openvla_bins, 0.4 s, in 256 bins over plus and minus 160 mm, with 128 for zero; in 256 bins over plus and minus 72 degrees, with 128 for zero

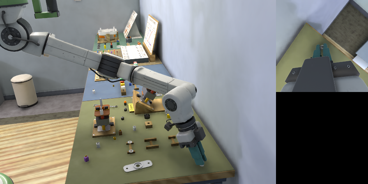R 214 231 873, 39 91 15, -57 36 -74, 12. Base. Camera 608, -6 -91 -40

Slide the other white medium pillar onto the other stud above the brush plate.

95 84 139 129 141 133 0 128 128 128
